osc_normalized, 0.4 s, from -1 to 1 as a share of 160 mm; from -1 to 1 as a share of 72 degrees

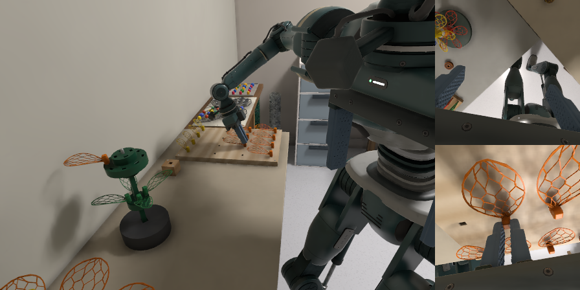R 165 -497 32, -34 22 -92, -53 -85 -1, 9. L 312 236 345, 0 0 -100, -1 -100 0, 110. Base. Camera 512 404 518, -23 -86 -46, -95 30 -9

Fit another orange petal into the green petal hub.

[0.122, 0.083, 0.412, 0.000, 0.001, -0.014, 0.88, 0.000, 0.000, 0.000, 0.000, 0.000, 0.000, -1.00, 0.000, 0.000, 0.000]
